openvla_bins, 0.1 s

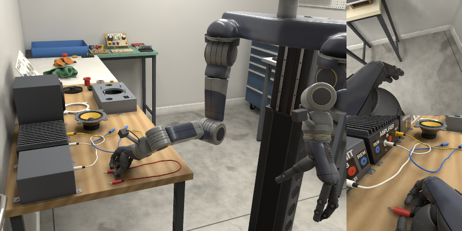R -215 200 1117, -53 84 10, -40 -35 84, 12, tips 17 28 106, 17 66 108, 6 43 74, -10 40 67, -22 39 60. L 294 191 745, -47 80 38, -55 -60 59, 96, tips 15 12 123, 21 -106 124, 4 -106 125, -13 -107 122, -28 -104 102. Base. Camera 613, 3 -93 -38

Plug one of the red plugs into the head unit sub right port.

128 128 128 128 128 128 29 127 130 128 128 126 128 128 128 128 128 128 128 128 128 128 128 128 128 128 128 128 255 128 128 128 128 128 128 128 128 128 128 128 128 128 128 128 128 128 128
